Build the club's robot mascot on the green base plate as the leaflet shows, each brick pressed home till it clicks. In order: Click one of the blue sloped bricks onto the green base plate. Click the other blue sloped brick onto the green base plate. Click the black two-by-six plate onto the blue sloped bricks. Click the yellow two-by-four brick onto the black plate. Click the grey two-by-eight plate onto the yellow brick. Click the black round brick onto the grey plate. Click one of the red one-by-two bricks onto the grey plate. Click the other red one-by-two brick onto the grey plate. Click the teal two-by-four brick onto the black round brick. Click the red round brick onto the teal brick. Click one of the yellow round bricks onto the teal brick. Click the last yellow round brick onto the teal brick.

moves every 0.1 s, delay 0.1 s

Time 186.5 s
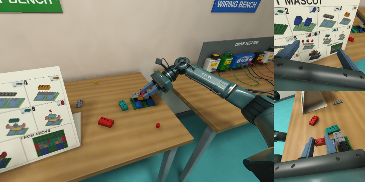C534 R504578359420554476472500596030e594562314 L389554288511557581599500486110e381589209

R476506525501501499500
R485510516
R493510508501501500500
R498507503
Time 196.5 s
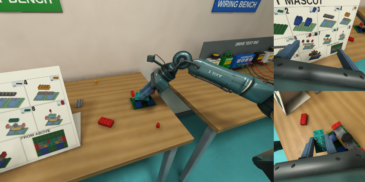C534 R505575353433574504507500600030e602552310 L389554288511557581599500486110e381589209

R515498511500483500500
R511497512501484500500
R507498511501487500500
R503498509500491500500
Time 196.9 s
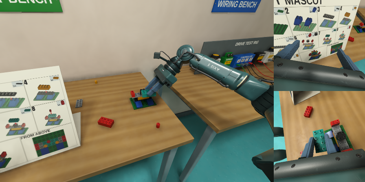C534 R512574358434574487481500598030e598553312 L389553288511557581599500486110e381589209

R501499505500495500500
hold
hold
hold
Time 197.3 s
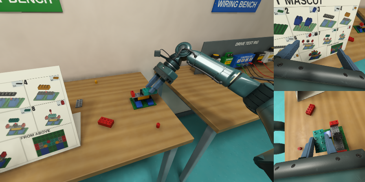C534 R513574360435574481472500596030e595553315 L389553288511557581599500486110e381589209

R491501520
R482503537
R482507535
R489509523
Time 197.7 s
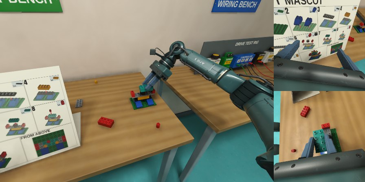C534 R508575370435574481472501596030e587552319 L389554288511557581599500486110e381589209

R495508512501500500500
R498506504
R500504500
hold
